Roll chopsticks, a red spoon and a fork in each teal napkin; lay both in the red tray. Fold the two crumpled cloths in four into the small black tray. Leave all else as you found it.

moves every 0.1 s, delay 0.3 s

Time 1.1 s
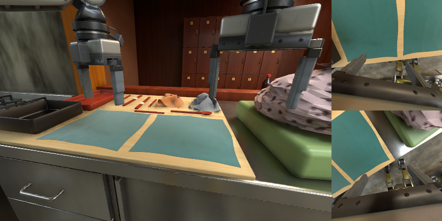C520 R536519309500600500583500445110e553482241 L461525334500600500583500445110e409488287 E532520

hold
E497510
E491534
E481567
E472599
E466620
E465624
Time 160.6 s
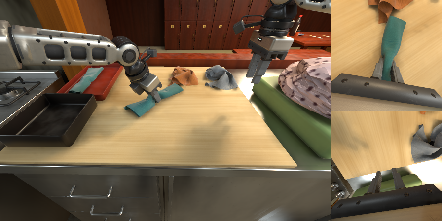C540 R569555349500600500505500600030e597508283 L491579359532590530569500427020e417515299 E500540

L497481499
L496482499e499489496
L494484502499498500500
L491486506499494500500
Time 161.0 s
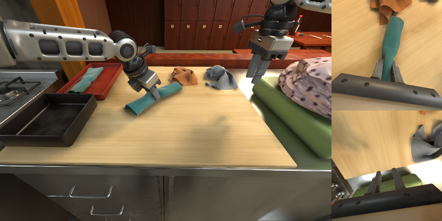C540 R569555349500600500505500600030e597508283 L490573358532590531569500428020e416513298 E500540

L488487511499490499500
L484488516499488498500
L482489519499486498500
L482491521499485498500
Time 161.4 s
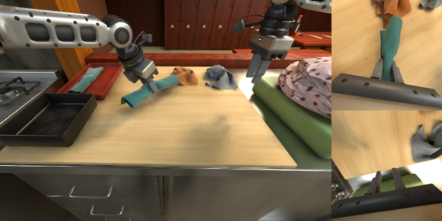C540 R569555349500600500505500600030e597508283 L487567360530590532573499432020e415509296 E500540

L483494521499485499500
L484498520499487498500
L484500520499488498500
L484500521499487497500
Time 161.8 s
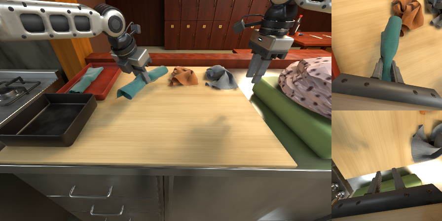C540 R569555349500600500505500600030e597508283 L479563369525590536587495451020e416509296 E500540

L484501522499487497500e508503504
L484501524500487497500e510504505
L483501524500487496500e509507506
L484502523500488496500e511507507
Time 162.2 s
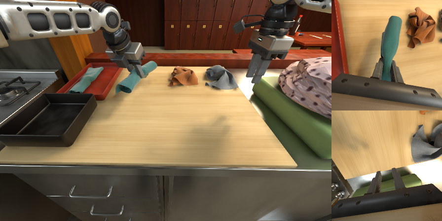C540 R569555349500600500505500600030e597508283 L472563379522590539595491469020e419511298 E500540

L486501521500489497500e512507506
L488501519500491497500
L490501515500493498500
L493501510500495499500
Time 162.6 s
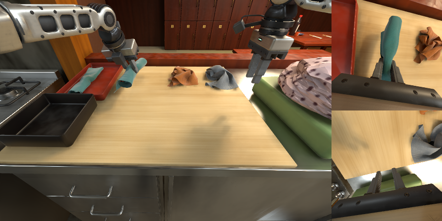C540 R569555349500600500505500600030e597508283 L466563389519589542598485486020e424514301 E500540

L496500506500497499500
hold
L500500500500499500500
hold
